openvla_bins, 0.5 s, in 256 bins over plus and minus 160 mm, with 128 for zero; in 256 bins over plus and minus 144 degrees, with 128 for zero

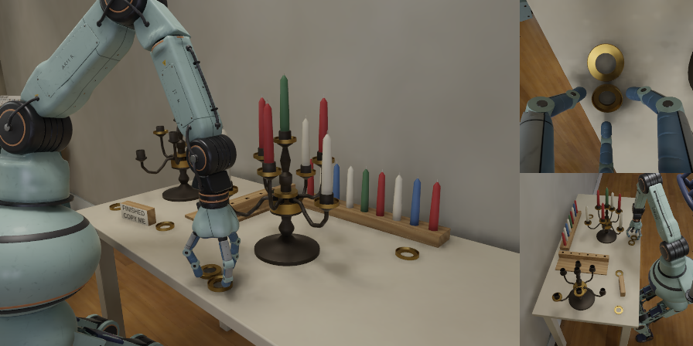R -87 207 839, 3 97 26, 100 -1 -7, 67, tips 0 -41 147, 36 20 147, -36 21 147. Base. Camera 1172, -3 -96 -26

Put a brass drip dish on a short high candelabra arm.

130 135 130 128 128 128 120 128 128 128 128 128 128 128 128 128 128 128 128
